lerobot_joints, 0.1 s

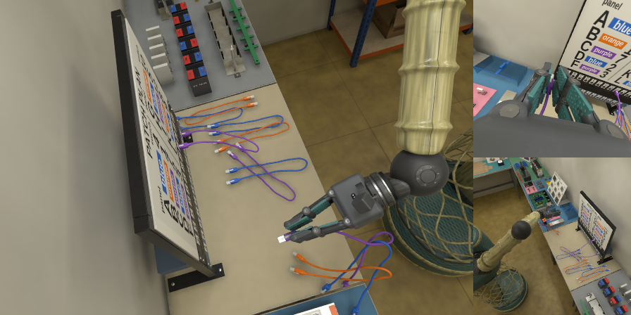R joints 137 21 40 113 40 59 121, 873 -74 1164, 93 -9 -34, -10 -100 0, 12. Torso joints 620. Base. Camera 981 38 1757, -11 -46 -88, -89 43 -12
{"j1.pos": 136.7, "j2.pos": 20.8, "j3.pos": 40.5, "j4.pos": 112.7, "j5.pos": 40.4, "j6.pos": 58.7, "j7.pos": 120.7, "grip.pos": 11, "t1.pos": 620.4, "forward.pos": 0.0, "left.pos": 0.0, "turn_left.pos": 0.0}

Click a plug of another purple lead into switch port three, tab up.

{"j1.pos": 134.0, "j2.pos": 26.0, "j3.pos": 38.2, "j4.pos": 118.5, "j5.pos": 28.8, "j6.pos": 57.6, "j7.pos": 124.0, "grip.pos": 0, "t1.pos": 620.6, "forward.pos": 0.0, "left.pos": 0.0, "turn_left.pos": 0.0}
